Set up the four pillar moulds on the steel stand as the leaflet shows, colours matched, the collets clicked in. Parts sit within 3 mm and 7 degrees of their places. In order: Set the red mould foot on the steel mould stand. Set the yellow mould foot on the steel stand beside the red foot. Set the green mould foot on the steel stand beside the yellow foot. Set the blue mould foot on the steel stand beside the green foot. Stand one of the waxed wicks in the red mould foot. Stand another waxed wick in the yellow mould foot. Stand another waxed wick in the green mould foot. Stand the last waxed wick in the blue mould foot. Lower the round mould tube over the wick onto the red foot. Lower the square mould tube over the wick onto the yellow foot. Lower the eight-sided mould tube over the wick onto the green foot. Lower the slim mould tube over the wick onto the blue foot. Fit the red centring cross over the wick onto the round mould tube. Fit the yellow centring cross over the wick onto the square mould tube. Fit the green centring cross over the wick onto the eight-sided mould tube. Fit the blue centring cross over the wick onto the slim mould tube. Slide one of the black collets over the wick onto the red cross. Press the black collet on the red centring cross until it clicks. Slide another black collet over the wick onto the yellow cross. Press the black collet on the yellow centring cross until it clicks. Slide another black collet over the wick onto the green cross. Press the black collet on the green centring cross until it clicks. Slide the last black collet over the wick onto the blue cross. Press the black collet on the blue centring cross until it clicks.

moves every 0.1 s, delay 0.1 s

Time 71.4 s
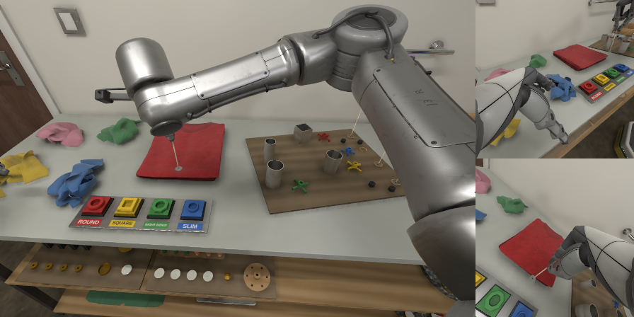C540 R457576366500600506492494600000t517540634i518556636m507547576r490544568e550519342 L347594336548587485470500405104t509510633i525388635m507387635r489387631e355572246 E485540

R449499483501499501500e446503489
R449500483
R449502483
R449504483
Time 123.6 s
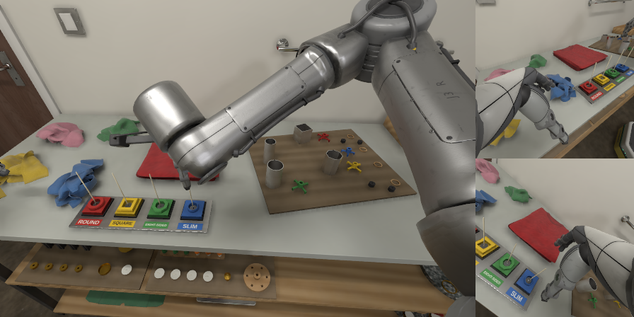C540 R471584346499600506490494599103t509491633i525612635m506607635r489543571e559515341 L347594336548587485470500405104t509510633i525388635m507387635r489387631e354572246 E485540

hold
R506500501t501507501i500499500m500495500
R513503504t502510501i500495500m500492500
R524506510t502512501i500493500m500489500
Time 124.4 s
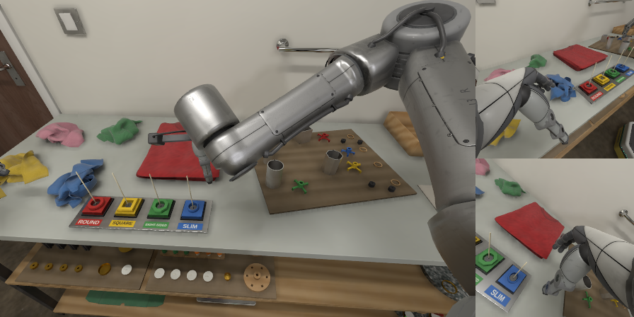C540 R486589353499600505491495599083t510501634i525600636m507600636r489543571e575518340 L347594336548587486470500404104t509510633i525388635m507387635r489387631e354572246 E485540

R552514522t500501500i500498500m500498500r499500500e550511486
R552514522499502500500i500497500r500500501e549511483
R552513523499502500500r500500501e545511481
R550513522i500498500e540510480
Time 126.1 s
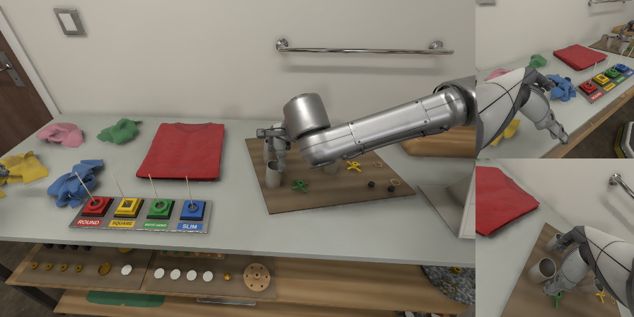C540 R531601374500600503496497600079t511503634i525598636m507599636r489543571e616526323 L347594336548587485470500405104t509510633i525388635m507387635r489387631e354572246 E485540

hold
hold
R501508499t500503500i500499500m500497500
R502517500499500500500t501506500i500495500m500493500
R502519500t501509500i500492500m500490500
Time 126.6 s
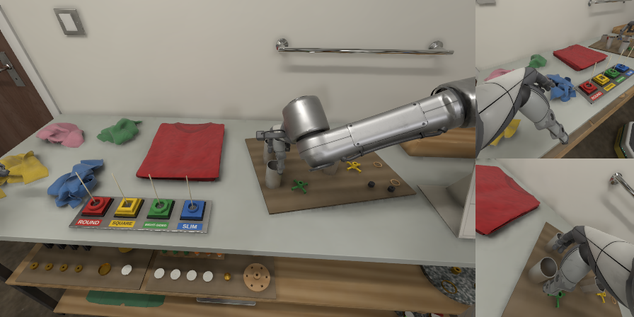C540 R531604374500600502496498600077t511505634i525598636m507597636r489543571e616527323 L347594336548587486470500404104t509510633i525388635m507387635r489387631e354572246 E485540

R501516499t502510500i500490500m500489500
R501509499t502511500i500490500m500489500
Rt502510500i500490500m500489500
R501499499t502509500i500490499m500495499
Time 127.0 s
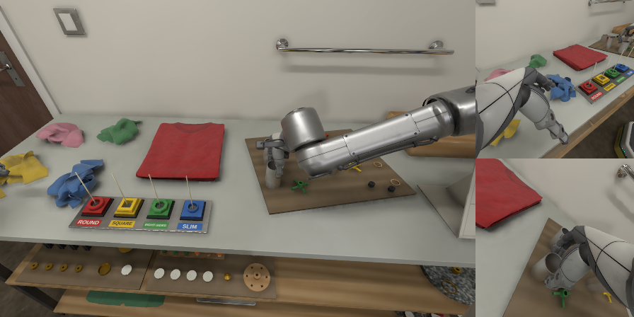C540 R531610374500600502496498600051t513517634i525586636m507584636r489543571e615531325 L347594336548587485470500405104t509510633i525388635m507387635r489387631e354572246 E485540

Rt500502500i500494500m500495500
Rt500499500i500499500m500498500
Rt500505499i500498499m500496499r500500499
Rt501511498i500496499m500496498r500500497
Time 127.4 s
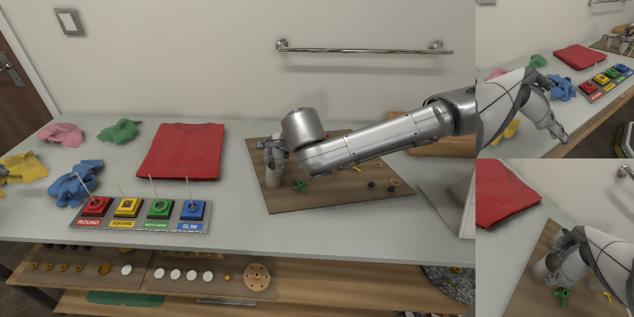C540 R531609374500600502496498600046t513518634i525580636m507580636r489543571e615531325 L347594336548587485470500404104t509510633i525388635m507387635r489387631e354572246 E485540

Rt501512498m500495498
Rt501512498i500494499m500494498r500500497
Rt501511498r500500497
R501498499t501511498r500500497
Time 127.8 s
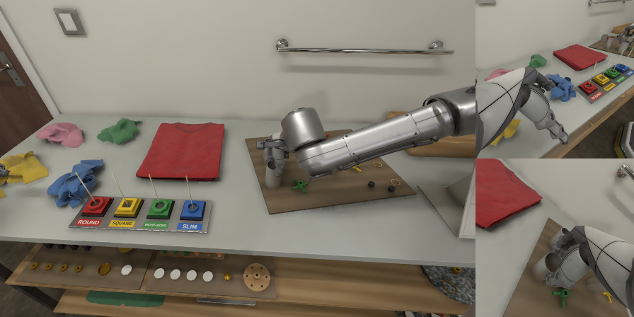C540 R531610374500600502496498600043t514520634i526580635m507580635r489543568e615531325 L347594336548587485470500405104t509510633i525388635m507387635r489387631e354572246 E485540

R501490499t501511499m500493499r500500497
R499481499t501511499r500501497e497488499
R493468499e493482500
R486459500t501512498r500501497e489478502
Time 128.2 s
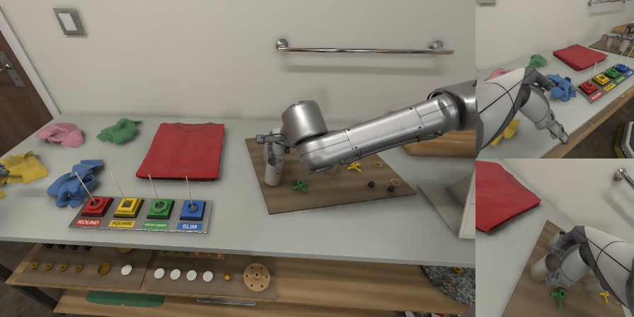C540 R531604374500600502496498600043t513520634i526579635m507579635r489544564e615529324 L347594336548587485470500404104t509510633i525388635m507387635r489387631e354572246 E485540

R473458500e479477509
R461463501
R452471501t501512498r500501499
R449478501
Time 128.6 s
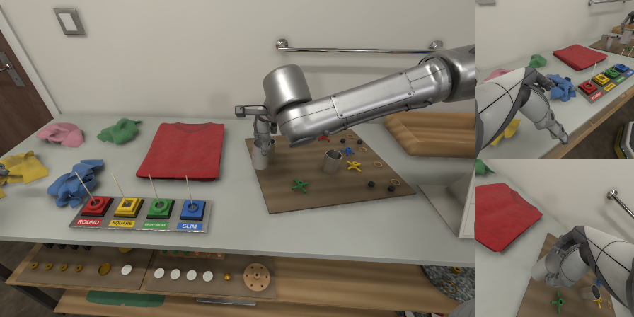C540 R517587374500600502496498600043t514520634i526579635m507579636r489545561e607519327 L347594336548587486470500404104t509510633i525388635m507387635r489387631e354572246 E485540

R446484501500499500500e450490521
R445488501e447492519
R445490499501499500500e446497517
R445490498e447497513
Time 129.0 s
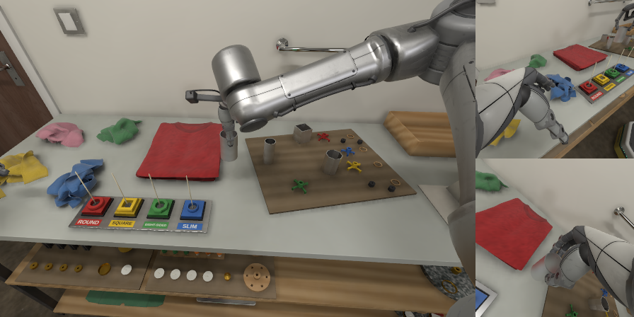C540 R494581375500600501495499600043t514520634i526579635m507579636r489546561e586515336 L347594336548587485470500405104t509510633i525388635m507387635r489387631e354572246 E485540

R446491496501499501500e447497509
R446490494e447498506
R446490491500499501500e446499503
R447491489500499500500e446500500
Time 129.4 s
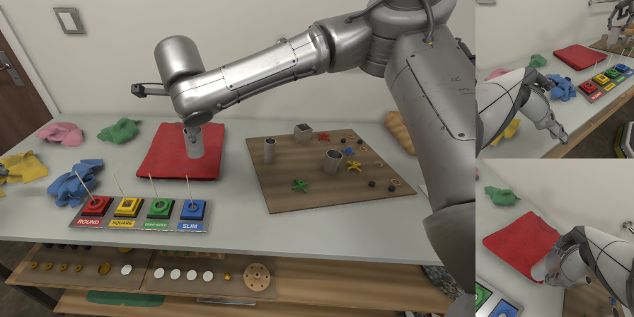C540 R469577373500600502494498600043t514520634i526579635m507579636r489546561e563513340 L347594336548587485470500405104t509510633i525388635m507387635r489387631e354572246 E485540

R447491487e446500497
R447491485501499501500e447501494
R448491483e448500490
R449490481501499501500e448501487
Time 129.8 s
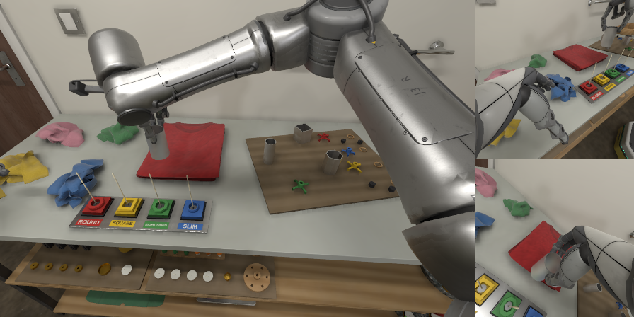C540 R446575368501600501493499600043t514520634i526579635m507579636r489546561e541512339 L347594336548587485470500405104t509510633i525388635m507387635r489387631e355572246 E485540

R449490479e448502484
R450491477500499501500e449503481
R450492477e448505477
R451492477e449507474
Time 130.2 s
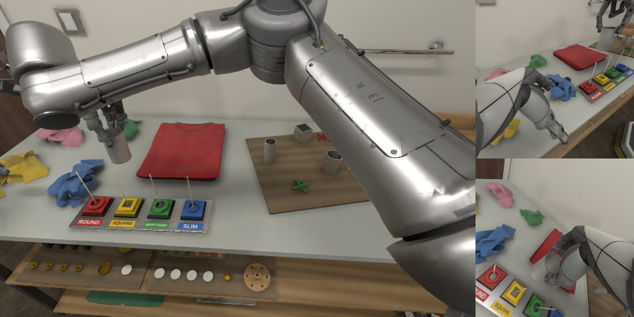C540 R423571359500600501492499600043t514520634i526579635m507579636r489546561e519512332 L347594336548587485470500405104t509510633i525388635m507387635r489387631e355572246 E485540

R453495478501499500500e451509471
R459497480e456511472
R471501486e468511478
R483504492
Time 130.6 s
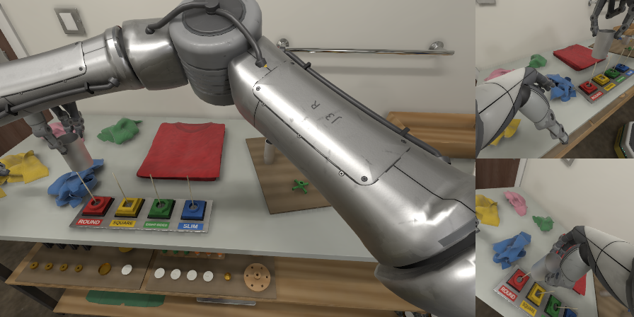C540 R404570350501600501491499600043t514520634i526579635m507579636r489546561e499515320 L347594336548587485470500405104t509510633i525388635m507387635r489387631e355572246 E485540

R494503496
hold
hold
R502499499500500501500
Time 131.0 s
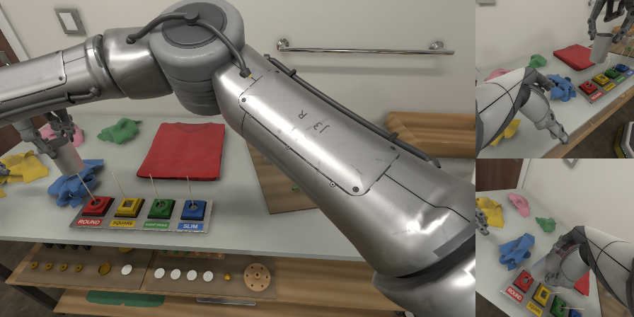C540 R401571349501600502491498600043t514520634i526579635m507579636r489546561e494516316 L348594336548587485470500405104t509510633i525388635m507387635r489387631e355572246 E485540

R501499499
R501500499
R502507499
R503516499499500499500
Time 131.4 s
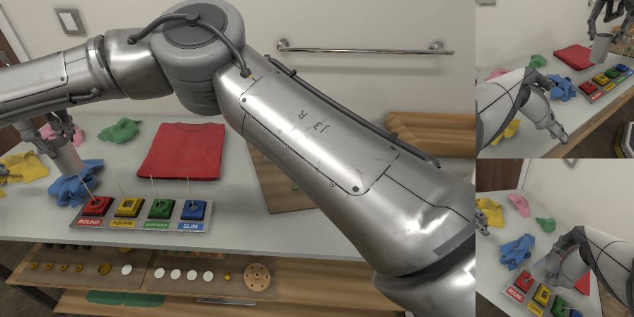C540 R401572349500600502491498600043t514520634i526579635m507579636r489546561e494517317 L347594336548587485470500405104t509510633i525388635m507387635r489387631e355572246 E485540

R503529499
R502540500t503512498i498495499r500501499
R502548499e495527503
R502547499e496527502
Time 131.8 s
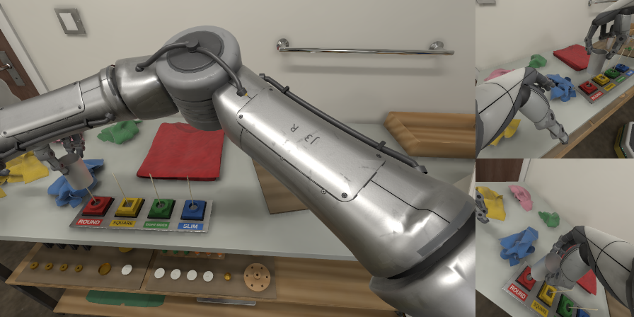C540 R401586349501600500491500600043t514520634i525580635m507579636r489546560e494524319 L347594336548587486470500404104t509510633i525388635m507387635r489387631e355572246 E485540

R502539498e495523500
R502528499e496521500
R502519499e496516499
R501512499
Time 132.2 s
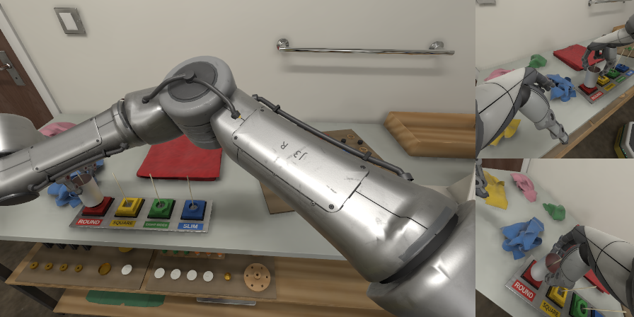C540 R401602349501600501491500600043t514520634i525580635m507579636r489547560e493533320 L347594336548587486470500405104t509510633i525388635m507387635r489387631e355572246 E485540

R501508499
R502506499
R502503499
hold
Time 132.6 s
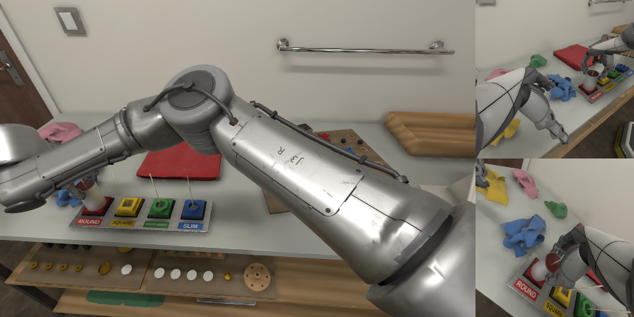C540 R401606349501600501491499600043t514520634i525580635m507579636r489547560e492535320 L347594336548587486470500405104t509510633i525388635m507387635r489387631e355572246 E485540

hold
Rt502509499i500496500m500495499
Rt501503500i500499500m500498500
Rt500499500i500501500m500501500
hold
Rt500499500i500501500m500501500
Ri500501500m500501500
Rt500497500i500503500m500503500
Rt499494500i500507500m500508500r500499503
Rt499492500i500510500m500510500r500497506
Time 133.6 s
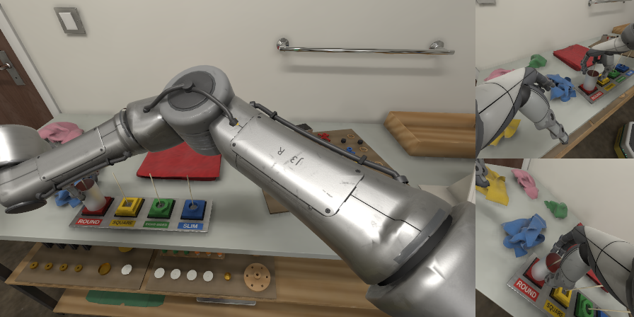C540 R401606349501600501491500600049t513517634i525582635m507582636r489547560e492536320 L347594336548587485470500405104t509510633i525388635m507387635r489387631e355572246 E485540

Rt498490500i500511500m500511500r500497508
Rt498490500i500511500m500510500r500498507
Rt499494500i500507500r500500505
hold
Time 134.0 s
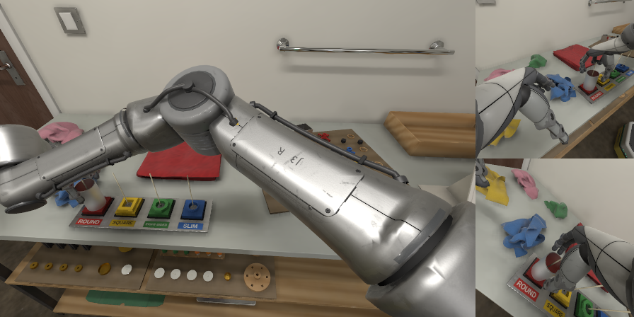C540 R401606349501600501491500600073t511506634i525595635m507595636r489543568e492536320 L347594336548587485470500405104t509510633i525388635m507387635r489387631e355572246 E485540

Rr500500502
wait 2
R502498500
R502491500
R502481499
